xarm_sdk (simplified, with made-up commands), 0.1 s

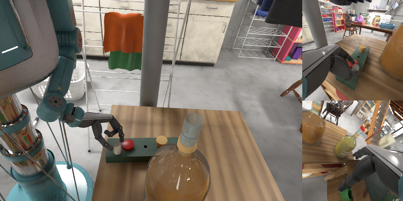R 385 -140 335, 0 0 -100, 100 0 0, 96, tips 15 -12 123, 21 106 124, 4 106 125. L 348 182 80, 71 0 -70, 0 -100 -1, 18, tips 15 -24 124, 15 -70 125, 6 -44 74. Base. Camera 682 -91 622, -46 61 -64, 76 65 7
right.set_servo_cartesian([385.0, -139.8, 334.6, -180.0, 0.0, 89.9])
right.set_gripper_position(850)
right.move_thumb(15.0, -12.0, 123.1)
right.move_index(21.2, 105.6, 124.3)
right.move_middle(4.0, 106.3, 125.3)
left.set_servo_cartesian([348.0, 182.5, 79.6, -179.6, -45.4, -0.5])
left.set_gripper_position(160)
left.move_thumb(15.1, -23.8, 124.1)
left.move_index(15.5, -69.9, 125.4)
left.move_middle(6.4, -43.9, 74.0)
base.move(0.0, 0.0, 0.0)

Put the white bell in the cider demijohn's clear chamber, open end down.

right.set_servo_cartesian([385.0, -139.7, 334.6, -180.0, 0.0, 89.9])
left.set_servo_cartesian([349.5, 182.4, 78.4, -179.7, -45.3, -0.4])
left.set_gripper_position(157)
left.move_thumb(15.2, -24.7, 124.2)
left.move_index(15.4, -68.5, 125.4)
base.move(-0.1, -0.2, 0.0)
